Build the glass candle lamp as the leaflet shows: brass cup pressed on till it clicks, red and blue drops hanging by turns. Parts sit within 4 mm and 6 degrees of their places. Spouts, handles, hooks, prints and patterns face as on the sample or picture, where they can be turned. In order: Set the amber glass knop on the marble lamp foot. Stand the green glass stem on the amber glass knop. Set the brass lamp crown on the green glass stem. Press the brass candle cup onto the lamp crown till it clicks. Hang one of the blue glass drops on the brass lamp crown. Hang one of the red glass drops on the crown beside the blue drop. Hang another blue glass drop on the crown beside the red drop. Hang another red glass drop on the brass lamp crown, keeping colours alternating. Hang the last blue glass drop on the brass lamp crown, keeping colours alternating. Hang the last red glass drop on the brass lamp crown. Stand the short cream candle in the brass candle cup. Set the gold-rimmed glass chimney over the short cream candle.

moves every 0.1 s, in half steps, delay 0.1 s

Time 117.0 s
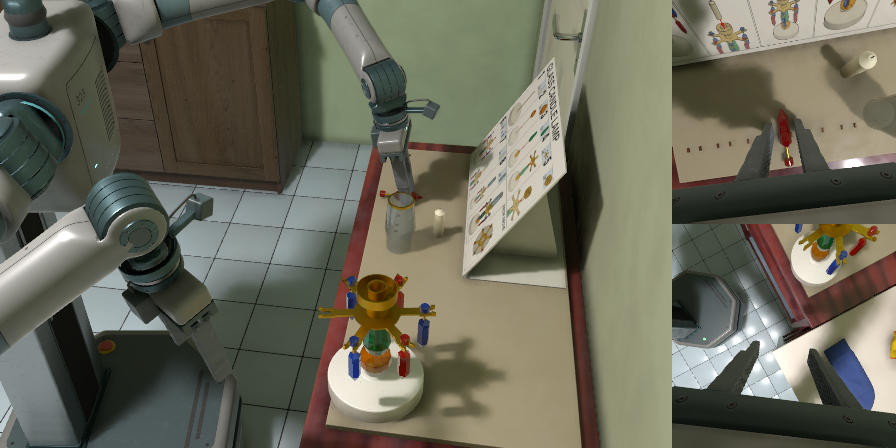C539 R455688415515598515569501428075e373658377 L534742570520598496481500402032e479648642

L499498501500500500496
hold
L499498501500500500496
hold
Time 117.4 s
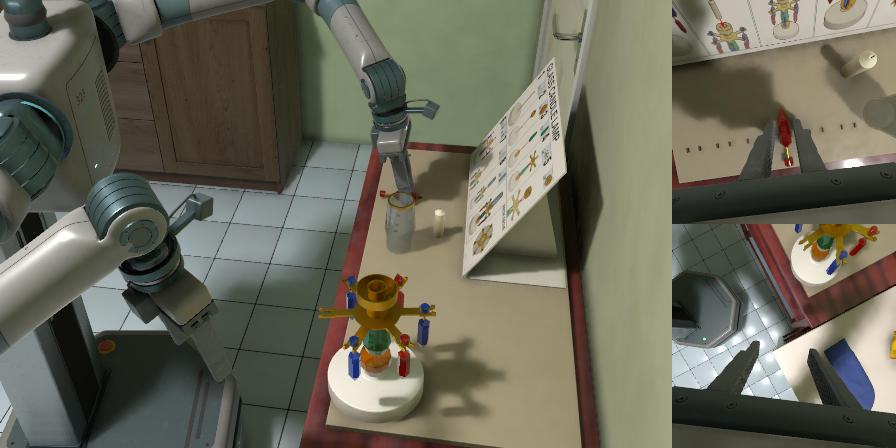C539 R455688416515598515569501428075e373658377 L534742570520598496481500402024e479648642

L497498503500500500496
hold
L497498503500500500496
hold
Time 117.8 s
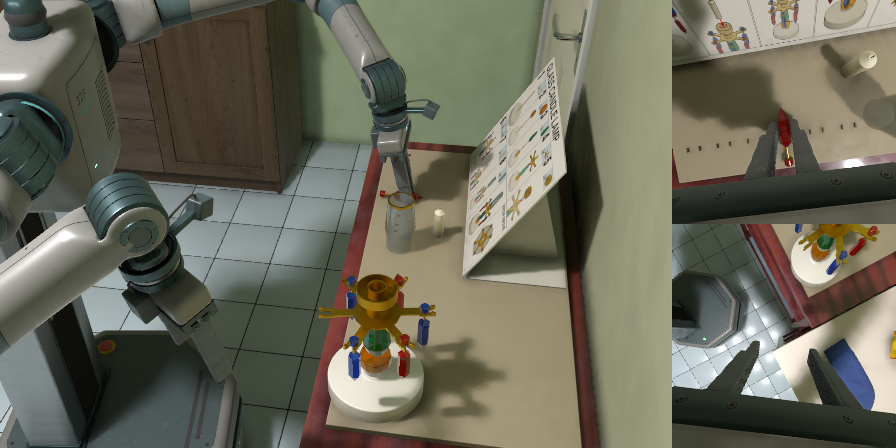C539 R455688416515598515569501428075e373658377 L534742570520598496481500402017e479648642

L499498501500500500496
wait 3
L499474501
L497452500499502499500
L494438497497514497500
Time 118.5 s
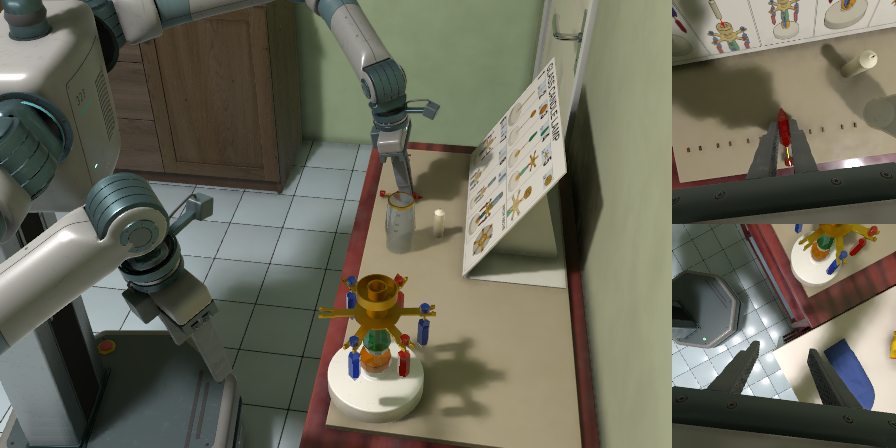C539 R455688416515598515569501428075e373658377 L534741570520598496481500402017e479646643

L489440492497530494500
L480438481496550493500e486472523
L468436470496562490500e485470524
L461432460495570487500
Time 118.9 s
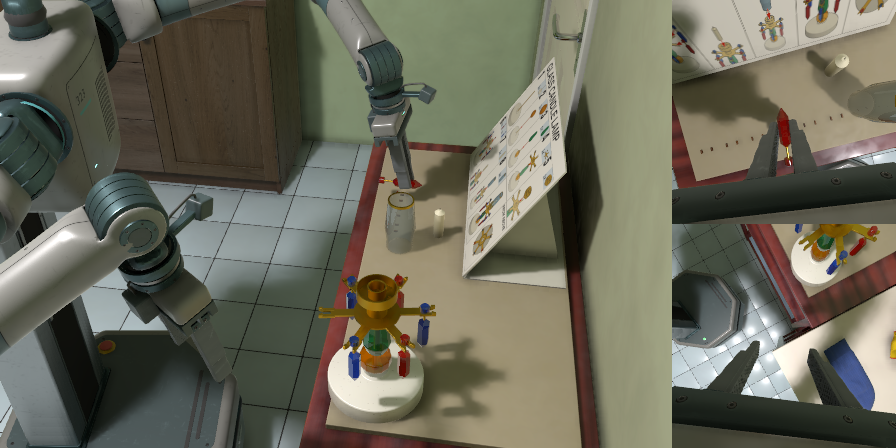C539 R455688416515598515569501428075e373658377 L532731568522597491463499407017e476641647

L452434454495572485500
L447436449495574482500
L445436445495572482500
L442440442495572479500e489482514
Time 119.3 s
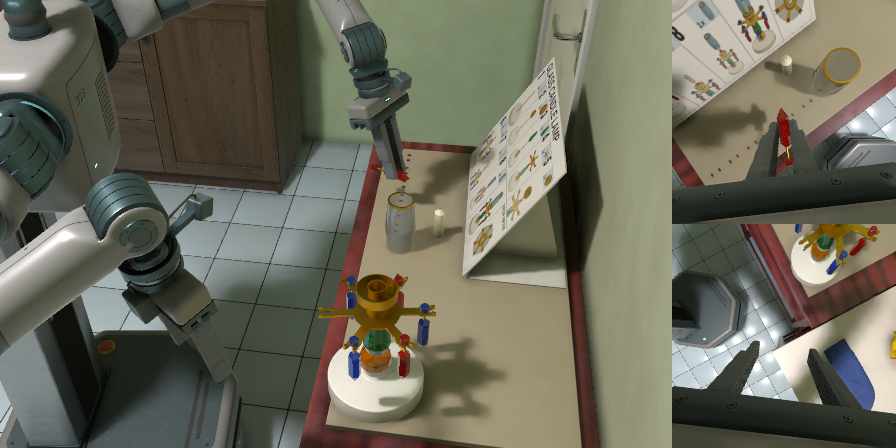C539 R455688416515598515569501428075e373658377 L525720560524595479429502429017e474638651

L442442439495572476500e490480510
L442444439497570475500
L442444436497570472500
L439448433497568469500
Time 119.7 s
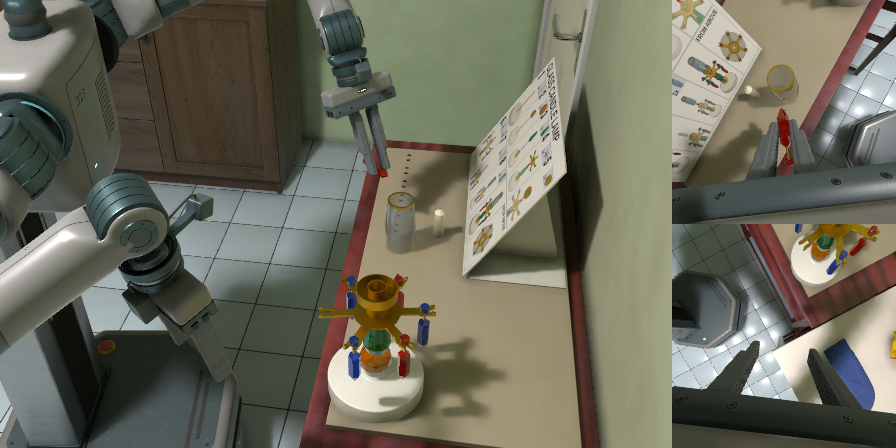C539 R455688416515598515569501428075e373658377 L516711550526591467408513463017e472634652

L441452432498568468500
L441454429498568465500
L442458428498566465500e507488481
L445462425498564462500e508486477
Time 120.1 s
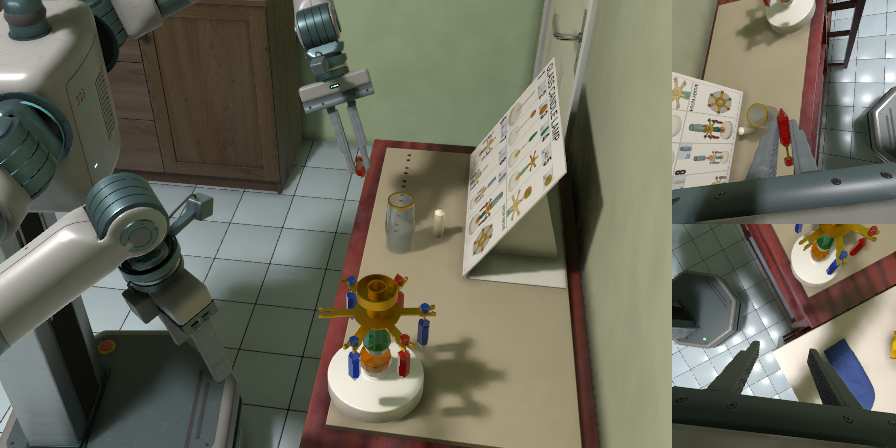C539 R455688416515598515569501428075e373658377 L507703538527585456405531500017e472633651

L446464423498564459500
L446470420498562456500
L447474419498562456500
L452480418498560453500
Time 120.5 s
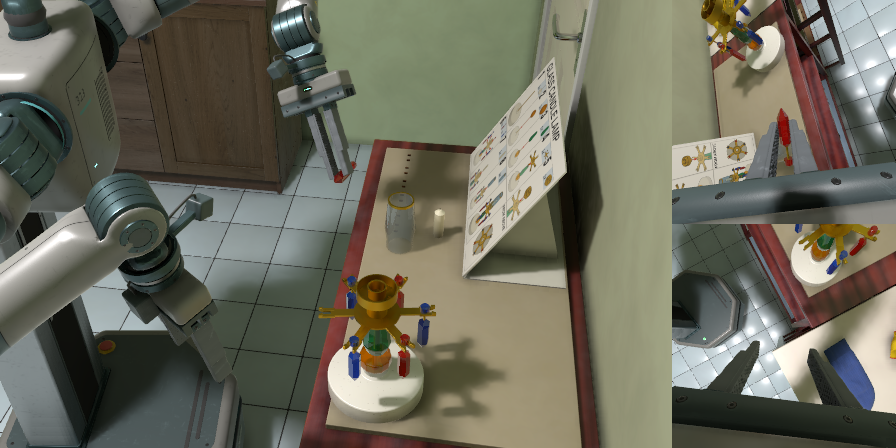C539 R455688415515598515569501428075e373658377 L498698525529578445420551532017e474631646

L454486415499558452500
L459490413498556451500
L460494412499554449500
L463500412498554448500
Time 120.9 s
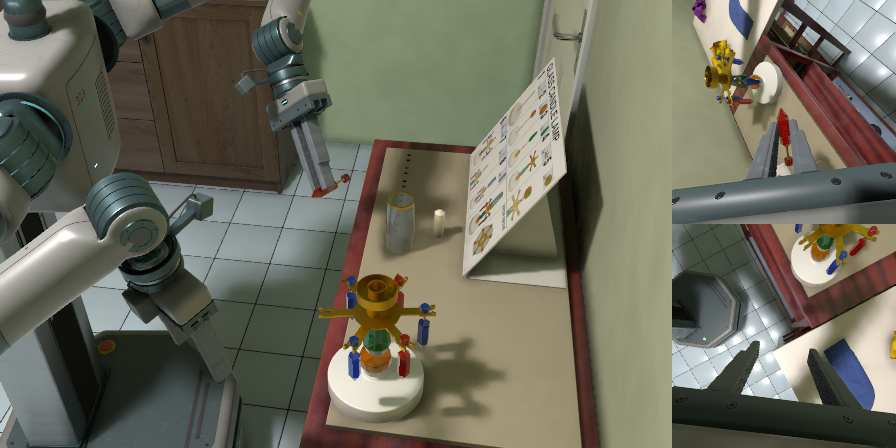C539 R455688415515598515569500428075e373658377 L491696511529570435452569554017e478633637

L466504412497552445500
L468508412497550442500e524530429
L473512410497548442500
L474516409499546441500
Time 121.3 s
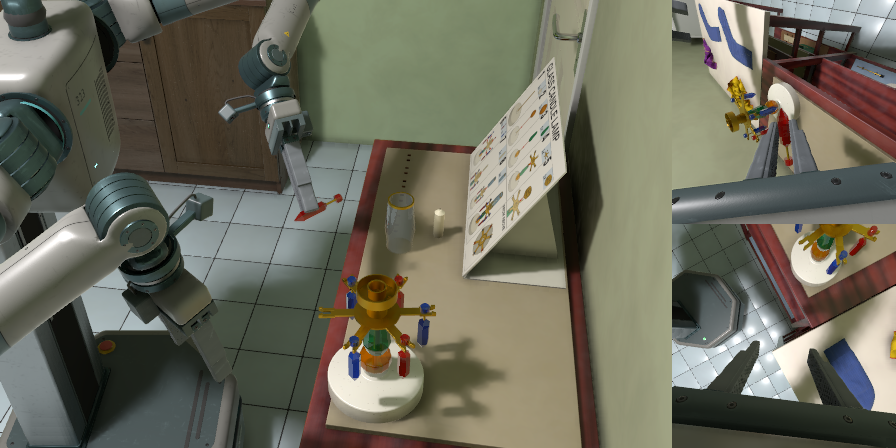C539 R455688416515598515569500428075e373657377 L486697496529561426493578562017e482637626

L477520409497544439500
L478522410499542438500
L483524411497540436500
L485526411499538435500
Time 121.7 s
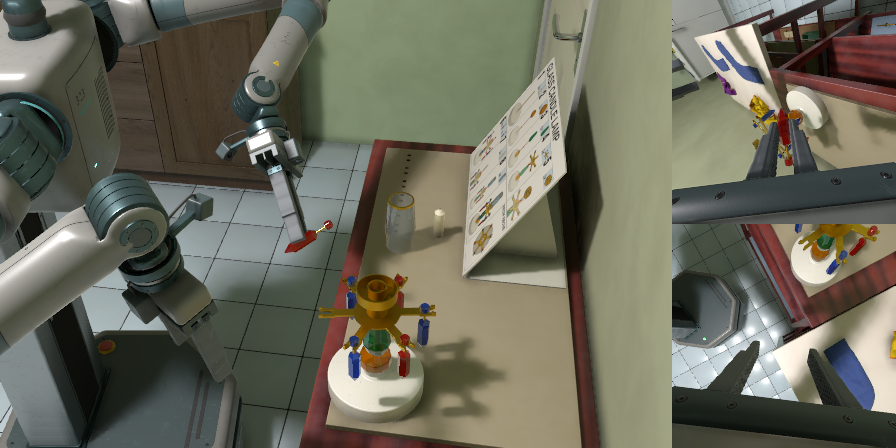C539 R455688415515598515569500428075e373657377 L483700480528551418535574558017e485644613

L488526411497536434500
L491528414497534434500
L495528415499532432500
L501530418497530431500
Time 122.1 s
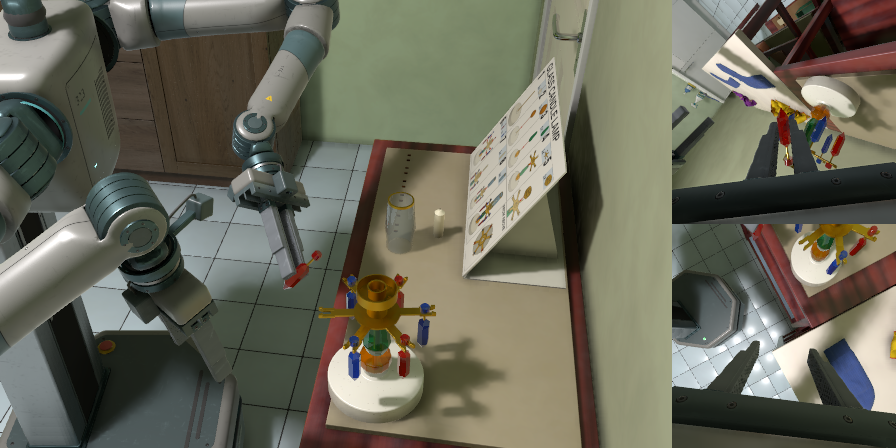C539 R455688415515598515569500428075e373657377 L481705465527539412570554546017e486653600

L505530422497528431500
L513526432496526432500
L520522442497522436500
L523514459499518446500
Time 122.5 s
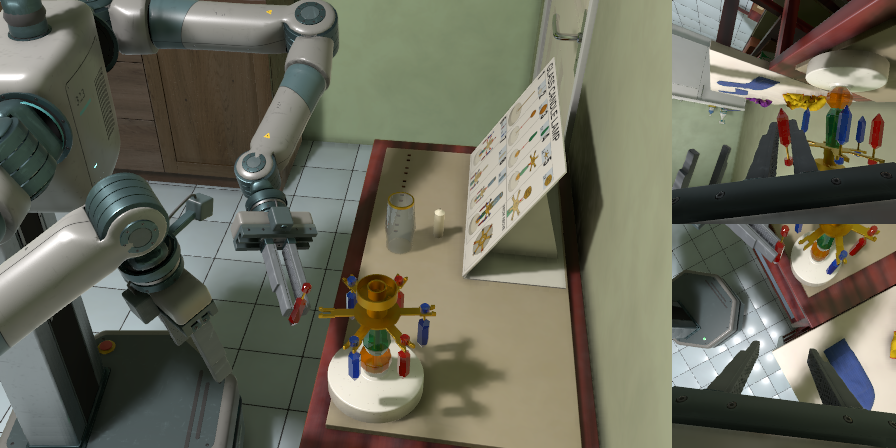C539 R455688415515598515569500428075e373657377 L483710452526528407592522532017e486663591

L524506475499512458500
L515502490498508473500
hold
L503498503
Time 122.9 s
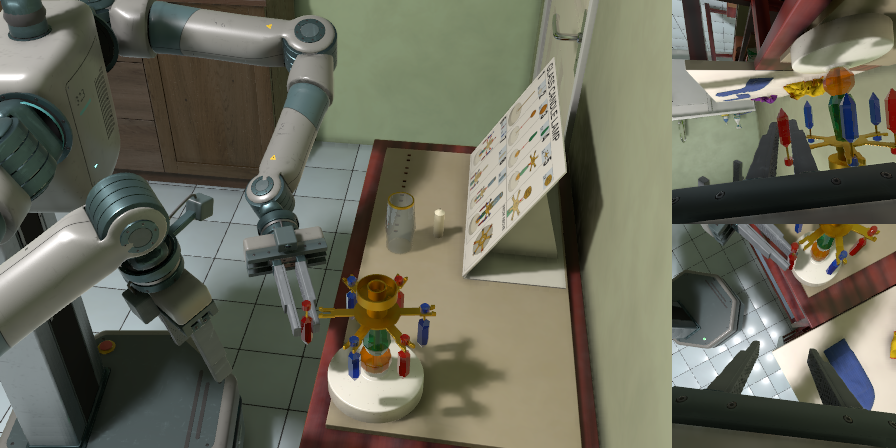C539 R455688415515598515569500428075e373657377 L487712448525521405597501525017e485667589

hold
hold
hold
L507496501500498500500
L517496500
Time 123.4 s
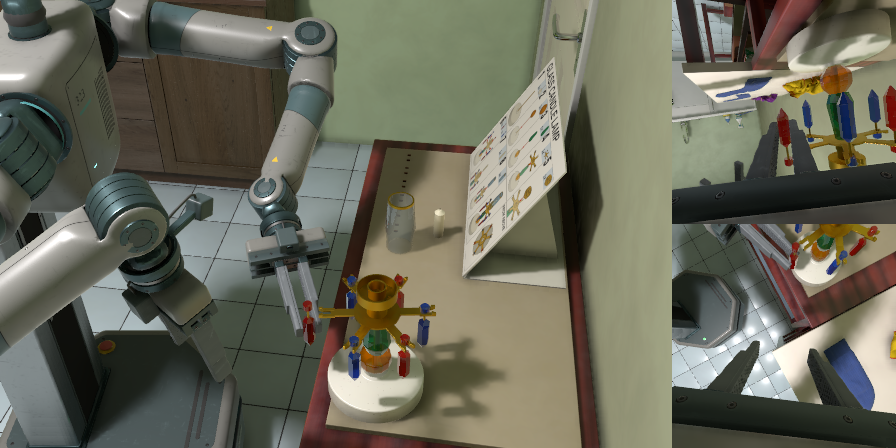C539 R455688415515598515569501428075e373657377 L487712448525521405597500525017e485667590

L525496499
L527496501
L528498502
L526500502
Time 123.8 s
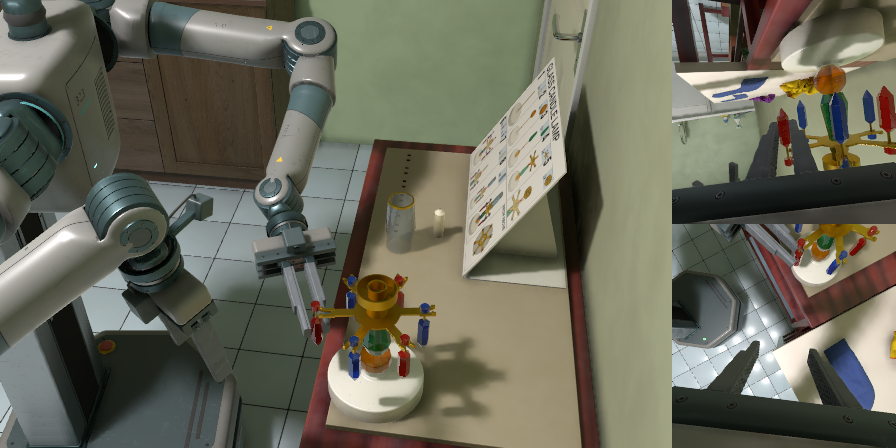C539 R455688415515598515569501428075e373657377 L491712448525521406597500526017e485667590

L520508502
L511512503
L504510501
L500506503
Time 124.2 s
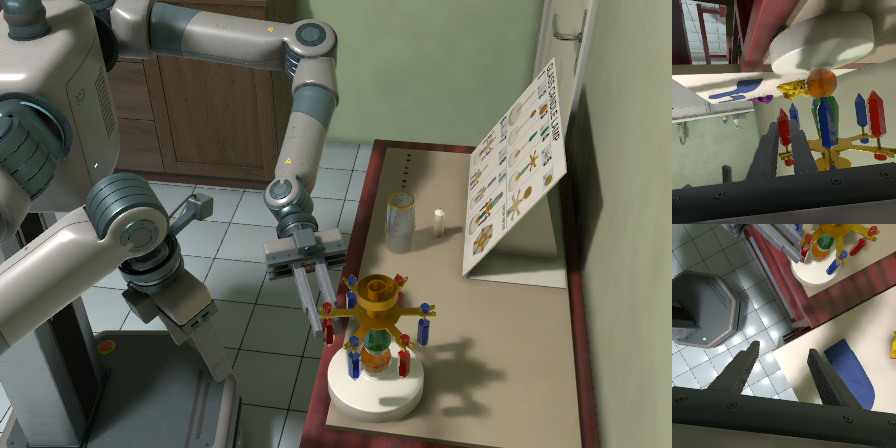C539 R455688416515598515569501428075e373657377 L495714448525521406597500526017e485669591

hold
hold
hold
L499496501500500500510
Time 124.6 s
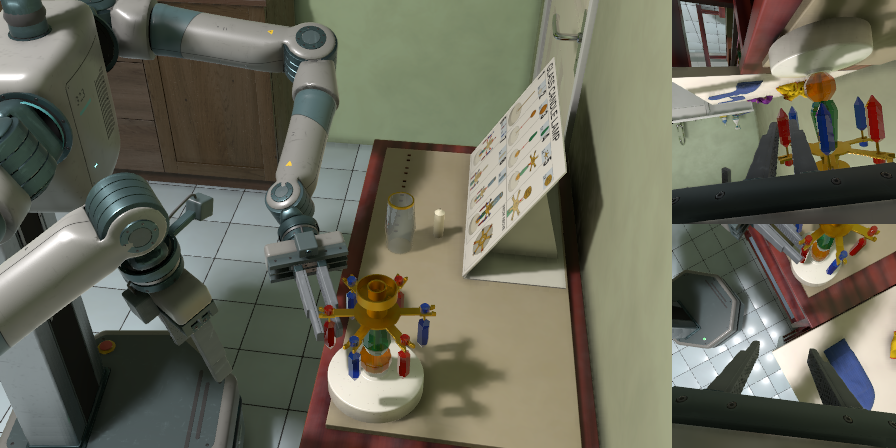C539 R455688415515598515569501428075e373657377 L495714448525521406597500526017e485670591

hold
hold
hold
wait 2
L492498523500500500511
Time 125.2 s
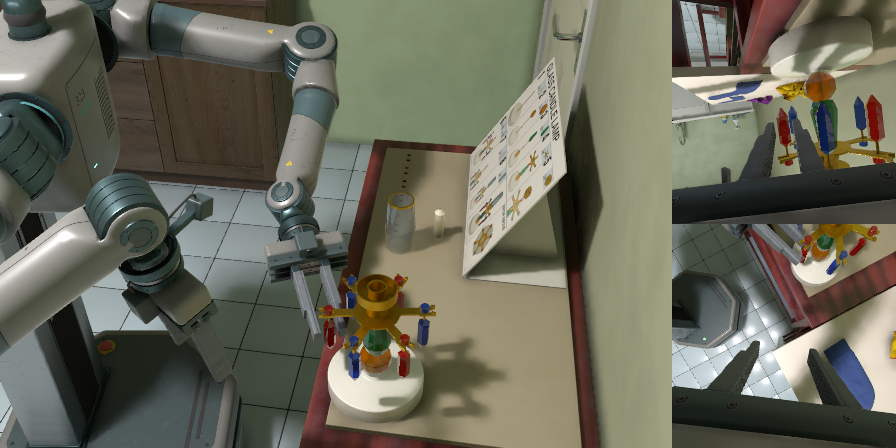C539 R455688415515598515569501428075e373657377 L495714448525521406597500526027e485670591

L484498546
L476492574503502500500
L468482594506504500500
L466466611510506501500
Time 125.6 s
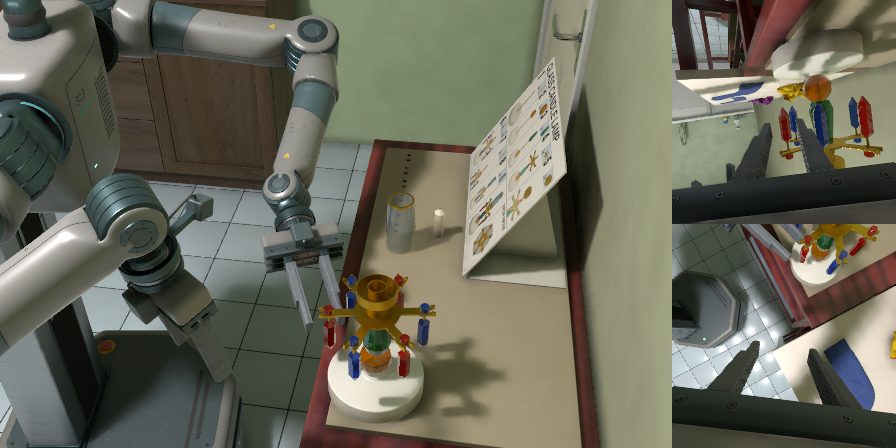C539 R455688416515598515569501428075e373657377 L492714457525522406597500525038e486667599

L469454622513508501500
L486450633514510503500
L503454639514510503500
L526462641513510501500
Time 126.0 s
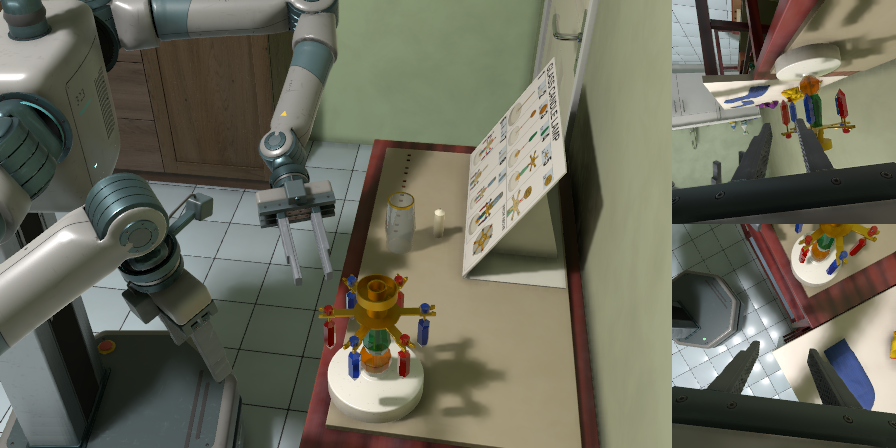C539 R455688415515598515569501428075e373657377 L489707478520529407598499521038e485651618

L541470639513510501500
L555478636513510501500
L562486635513510501500
L569492633513508501500
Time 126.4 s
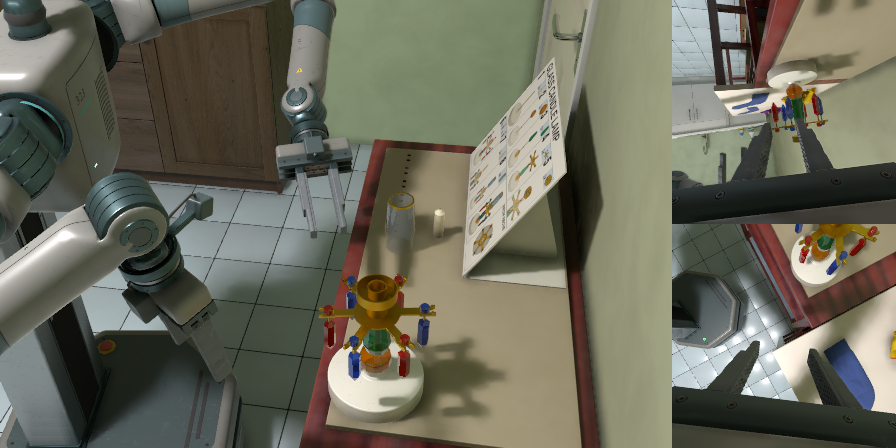C539 R455688416515598515569501428075e373657377 L497703500515536408599498516038e479643639

L575496630513508501500
L580498627513508501500
L583502624511508503500
L586506621511508503500
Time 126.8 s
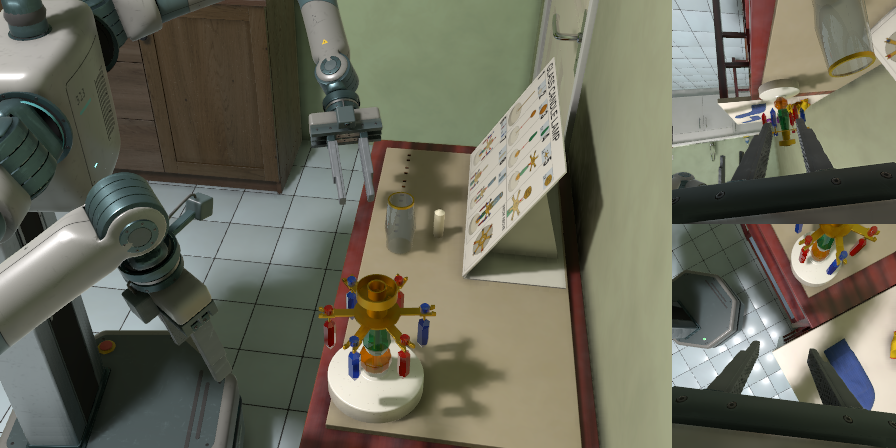C539 R455688416515598515569501428075e373658377 L510703521511542410599498511038e472643655

L592510618513508501500
L597514613513510501500
L601520603513510501500
L606532588513510501500
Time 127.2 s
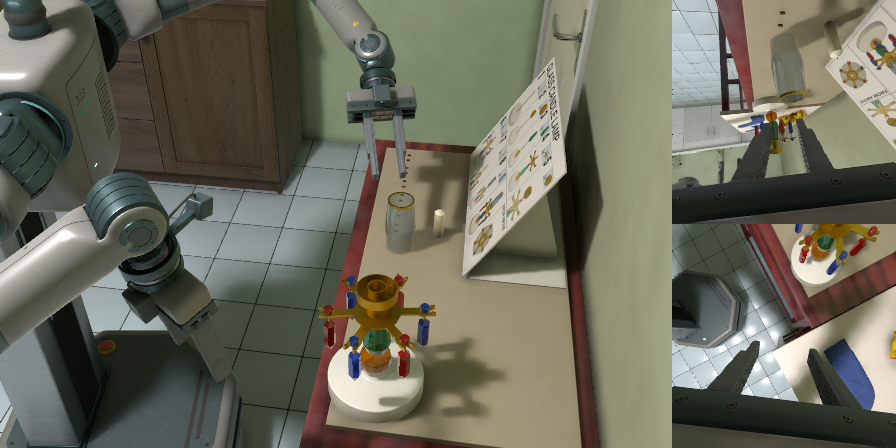C539 R455688416515598515569500428075e373658377 L526705539505549413600499505038e470647661

L609542568513508501500e532530450
L598554539513508501500e540534430
L579558513511508503500
L551556493510506501500
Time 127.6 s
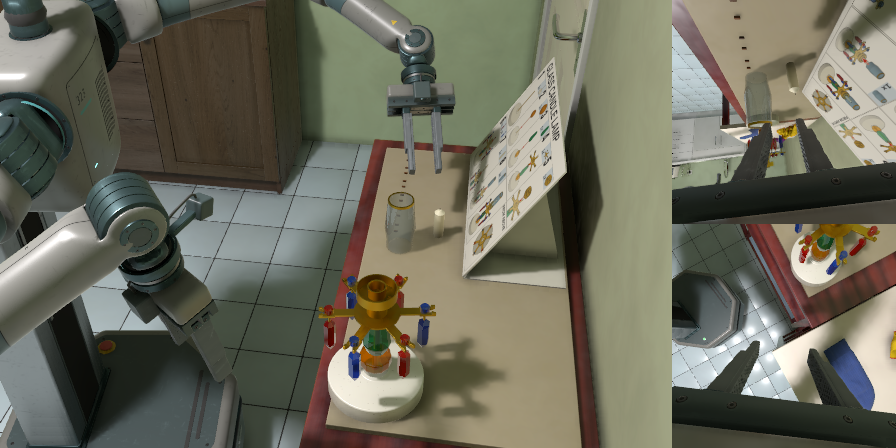C539 R455688416515598515569500428075e373658377 L543713548500554416600500500038e475653652

L528546485508504500500
L511530488
L503514494
hold
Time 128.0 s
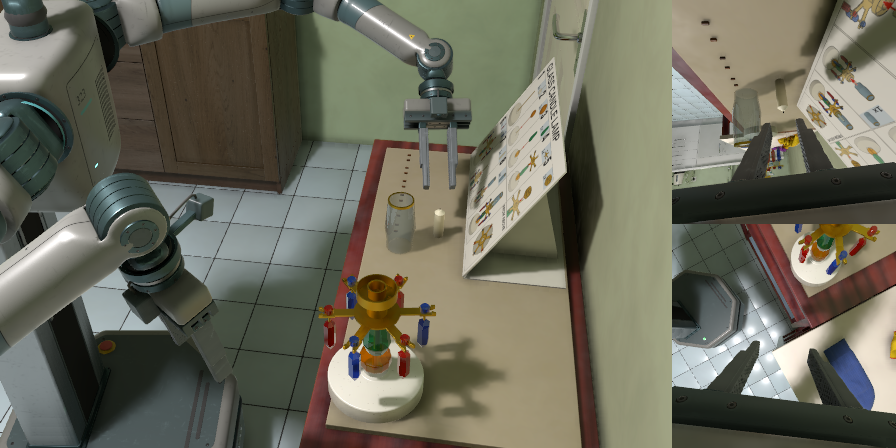C539 R455688415515598515569500428075e373658377 L547719546498557418600500498038e478656645

hold
hold
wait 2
L497520489
L498542476
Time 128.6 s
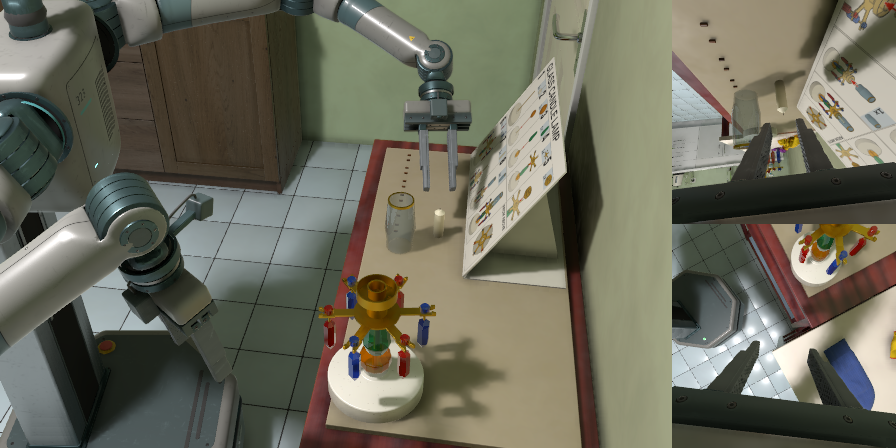C539 R455688415515598515569501428075e373658377 L547720546499558418600500498038e478657645

L498566465
L498572462
L496566466
L497550475
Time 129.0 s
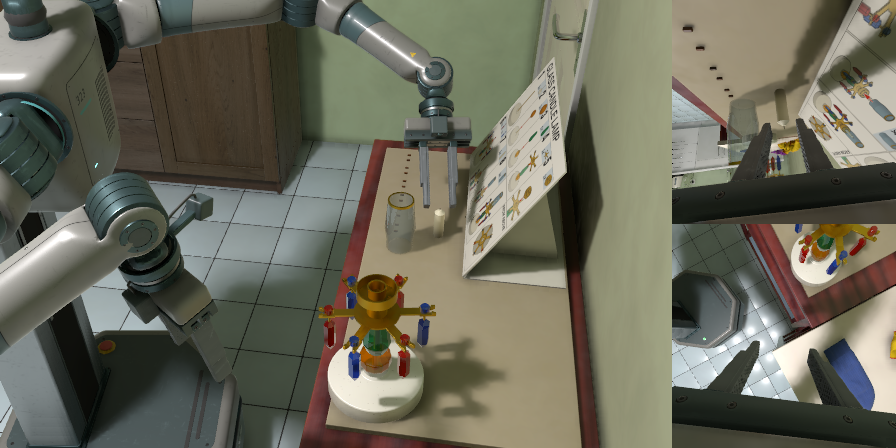C539 R455688415515598515569501428075e373658377 L547730540498558418600500498038e480665639

L497528486499500499500
L497514494
hold
hold
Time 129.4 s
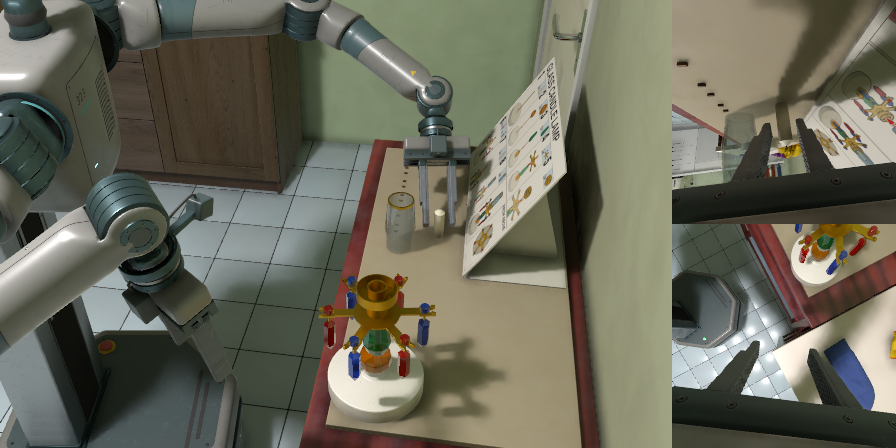C539 R455688416515598515569500428075e373658377 L547735537498557418600500498038e481668637

hold
L499496501500500500494
hold
L499496501500500500494
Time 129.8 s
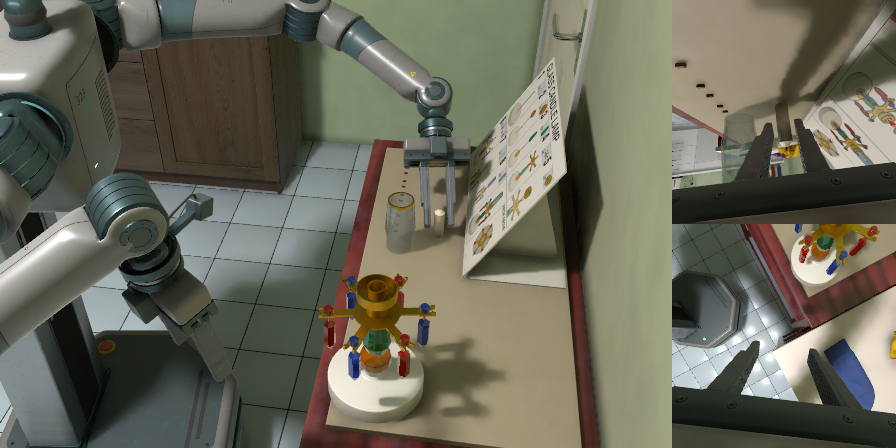C539 R455688416515598515569501428075e373658377 L547735537498557418600500498032e481668637

hold
L497498503500500500494
hold
L497498503500500500494
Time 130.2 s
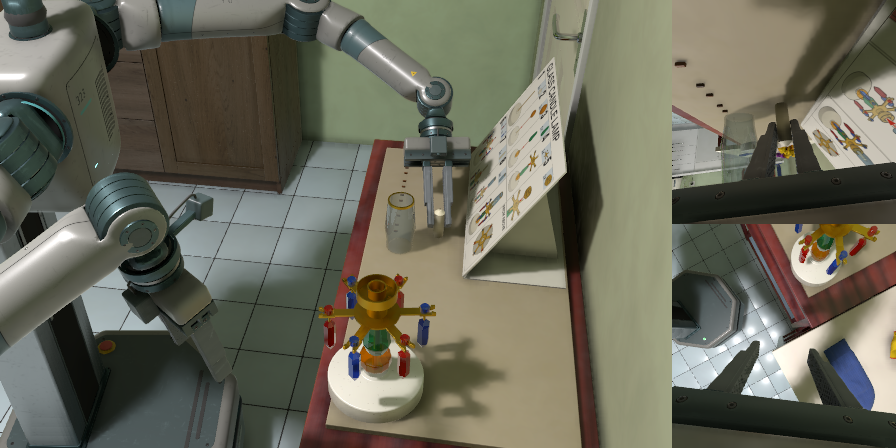C539 R455688415515598515569501428075e373658377 L547735537498557418600500498021e481668637

hold
L497498500500500500494
hold
L497498500500500500494
L499498501
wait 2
L499476501
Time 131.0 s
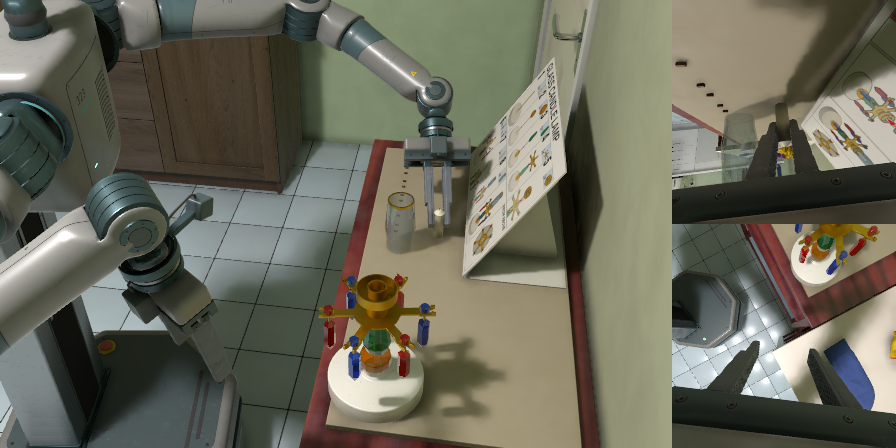C539 R455688416515598515569501428075e373658377 L547735537498557418600500498018e481668637

L499450499e503466500
L501424484e507446490
L499410463
L500406431
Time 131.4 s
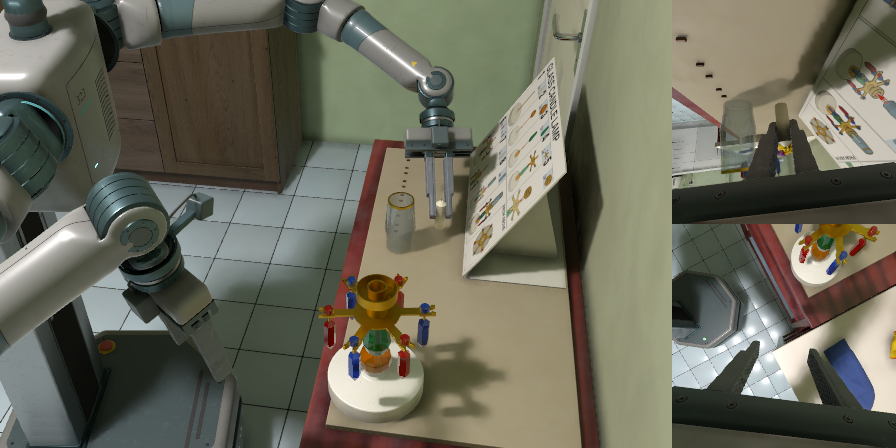C539 R455688416515598515569500428075e373657377 L547726535498557418600500498018e481660637

L502406402
L500412381
L496416371
L486418367
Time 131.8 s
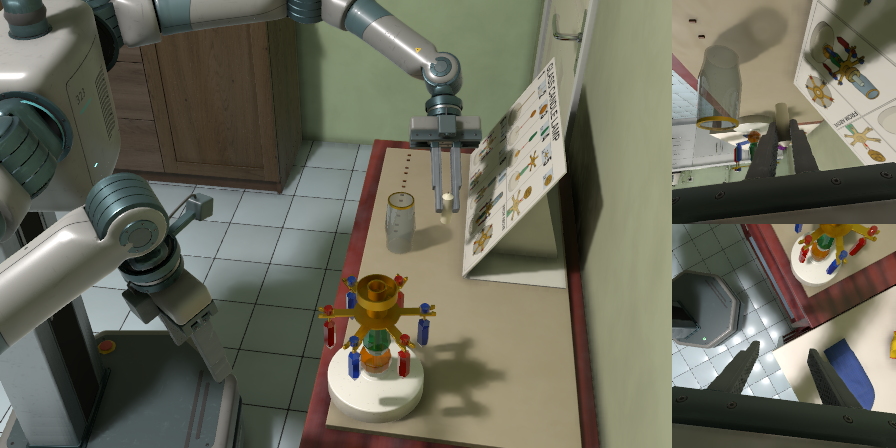C539 R455688415515598515569501428075e373657377 L547711517498558418600500498018e484652625

L478420370e511450402
L465420372e504444409
L454420375e498442415
L440420381e494440425
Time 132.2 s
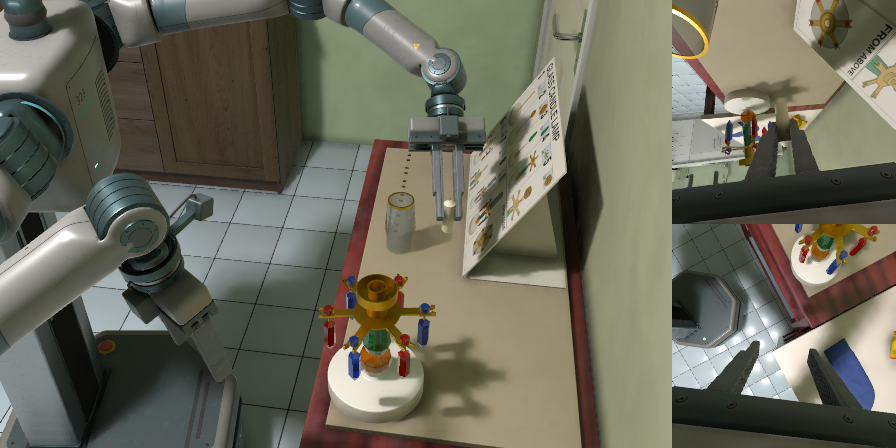C539 R455688415515598515569500428075e373658377 L543699495498558418600500498018e485642610

L430420388e490436432
L419422394e485432441
L412424399e480428440
L403428402e478428440
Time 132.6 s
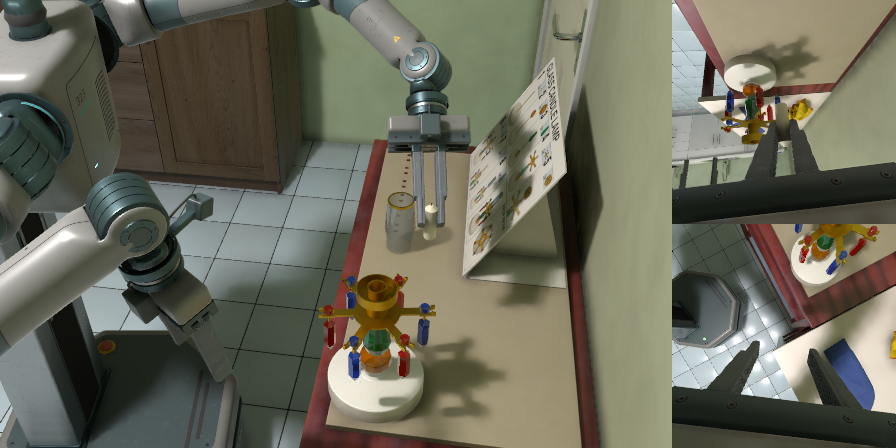C539 R455688416515598515569501428075e373658377 L531686477499558418600500498018e483630600

L402434406e475432437
L410446411e476444435
L423460418e477458434
L445478430
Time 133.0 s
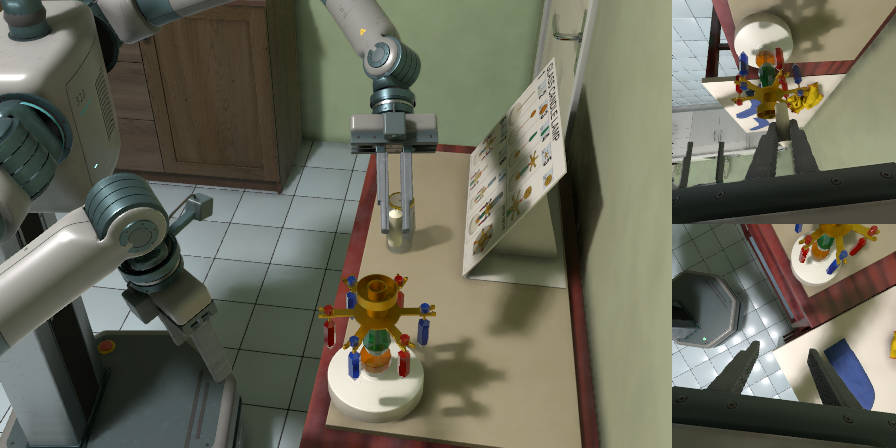C539 R455688415515598515569501428075e373657377 L516677461498558418600500498018e479619590

L465492444
L482498466
hold
hold
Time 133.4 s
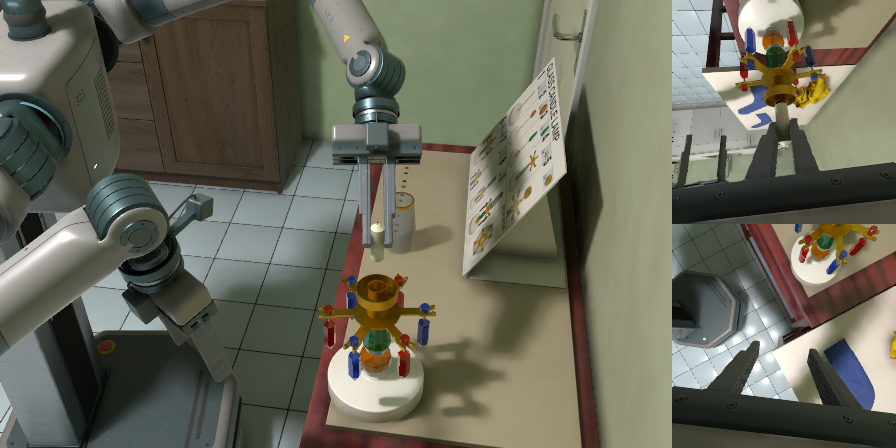C539 R455688415515598515569501428075e373657377 L512676454498558418600500498018e477618584

hold
hold
hold
L497500480
L496502460
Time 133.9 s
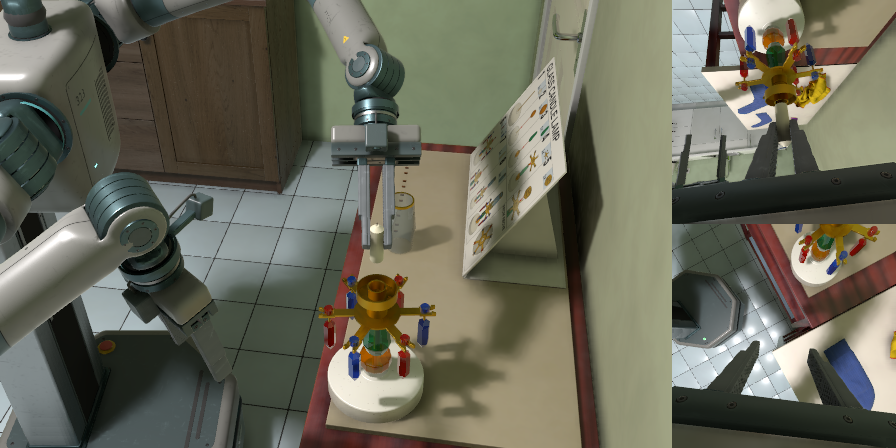C539 R455688416515598515569500428075e373657377 L512676454498557418600500498018e477618584

L495510451
L498516456
L498520473
L498520487
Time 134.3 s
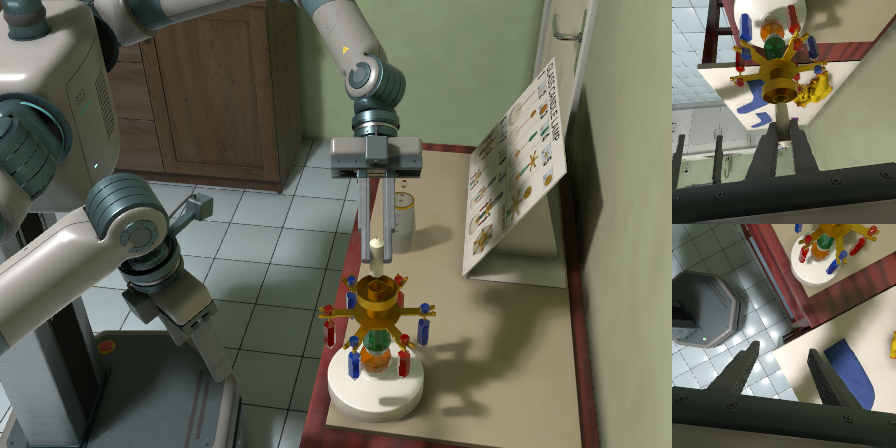C539 R455688415515598515569501428075e373657377 L512679446498558418600500498018e477622576

L499520499
L499518501
hold
hold
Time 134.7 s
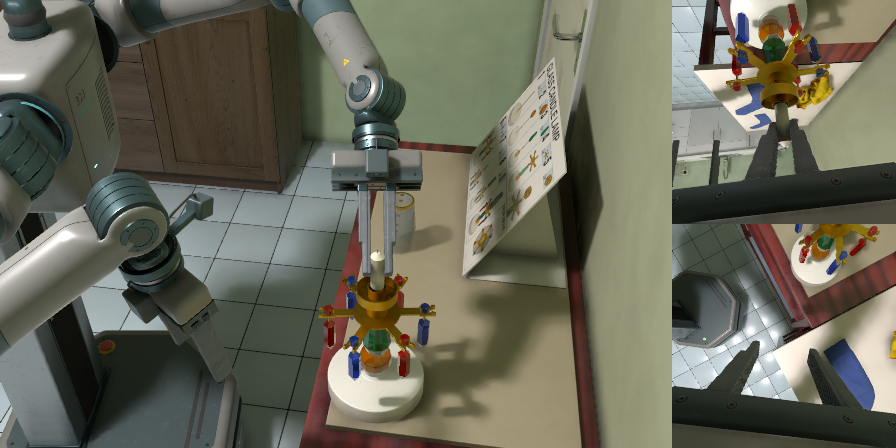C539 R455688416515598515569500428075e373657377 L512682445498557418600500498018e477624575

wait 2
L497500503
L497504503
L496512502
L496518502
L496526502
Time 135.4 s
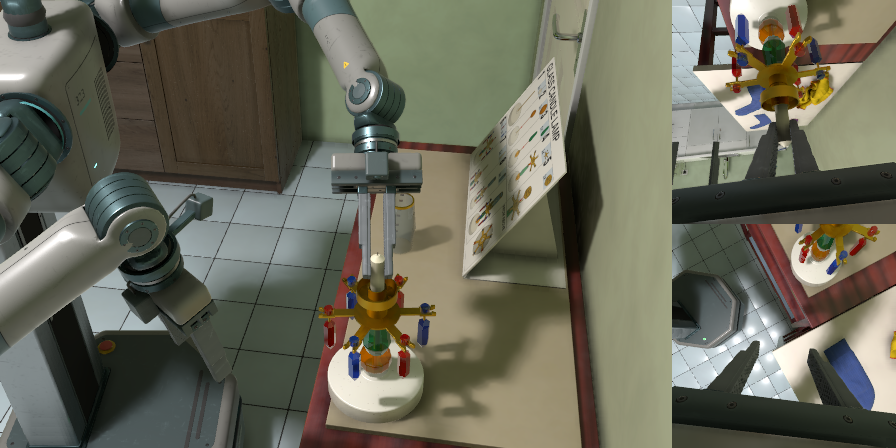C539 R455688416515598515569500428075e373657377 L512682445499557418600500498018e478625576

L496534502
L497538500
L497536500
L497532500
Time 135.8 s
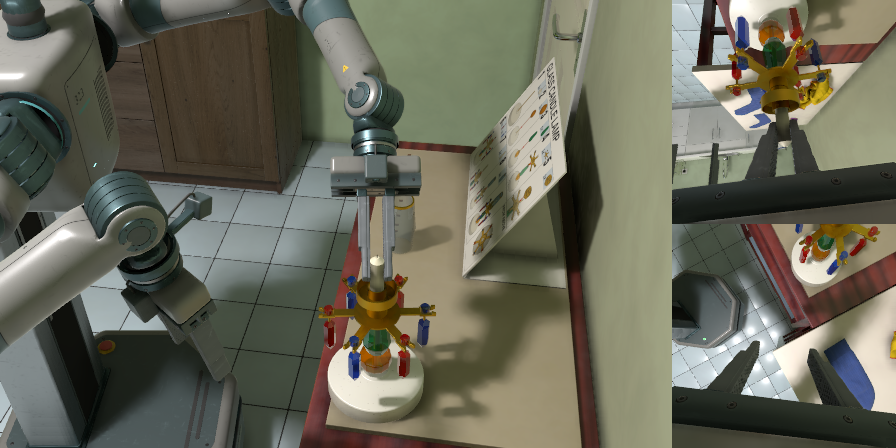C539 R454688416515598515569500428075e373657377 L512684445499556417600500498018e478627576

hold
hold
hold
L496510502
L497500503
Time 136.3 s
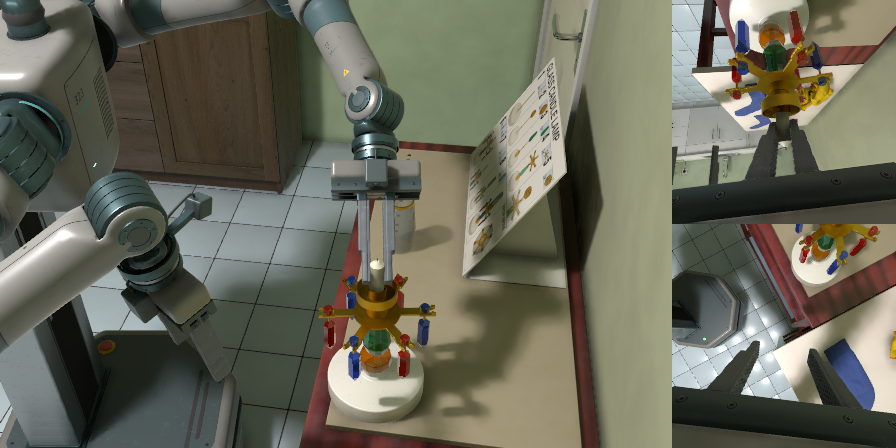C539 R454688416515598515569500428075e374657377 L512685445499556417600500498018e478627576

L497496503
hold
hold
hold
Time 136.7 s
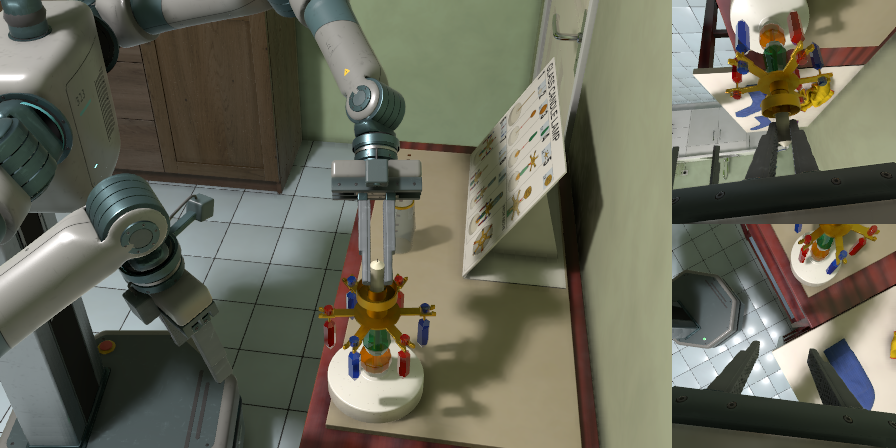C539 R455688415515598515569501428075e374657377 L512685445498557418600500498018e478626576

L497496503500500500517
hold
hold
hold
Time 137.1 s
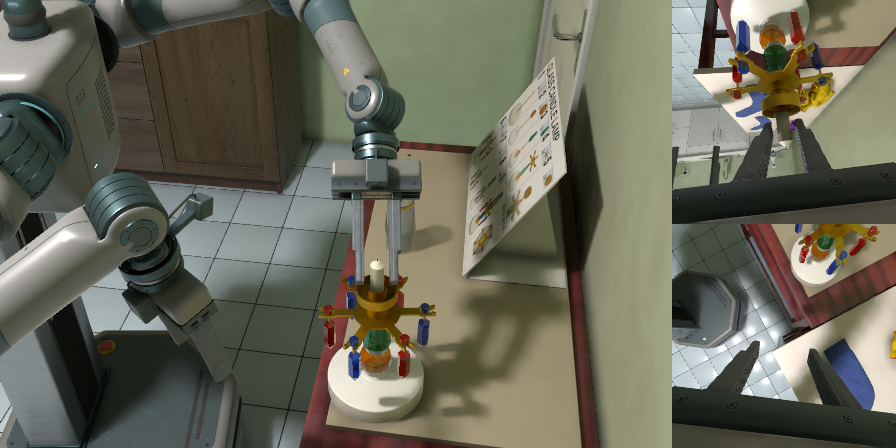C539 R455688416515598515569500428075e373657377 L512685445498557418600500498035e478626576

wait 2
L498486523500500500540
L500476547
L503470581
L505476607e509472592
